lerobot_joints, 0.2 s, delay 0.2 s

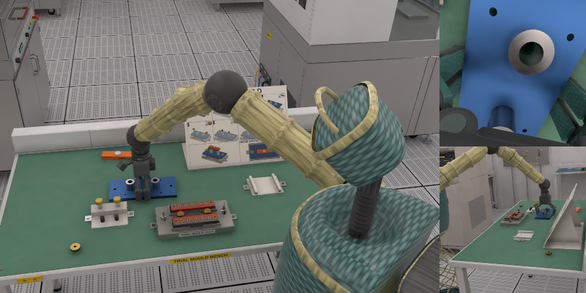R joints 121 -13 -3 74 12 -46 -50, 898 -93 3, 0 0 -100, 78 -63 0, 110. Torso joints 614. Base. Camera -223 731 1122, 56 -61 -56, -73 -69 3
{"j1.pos": 120.7, "j2.pos": -12.8, "j3.pos": -2.7, "j4.pos": 74.4, "j5.pos": 12.2, "j6.pos": -46.4, "j7.pos": -49.7, "grip.pos": 98, "t1.pos": 613.6, "forward.pos": 0.0, "left.pos": 0.0, "turn_left.pos": 0.0}

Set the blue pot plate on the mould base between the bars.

{"j1.pos": 122.7, "j2.pos": -12.8, "j3.pos": -2.4, "j4.pos": 75.5, "j5.pos": 12.1, "j6.pos": -47.2, "j7.pos": -49.6, "grip.pos": 89, "t1.pos": 613.8, "forward.pos": 0.1, "left.pos": 0.0, "turn_left.pos": 0.0}
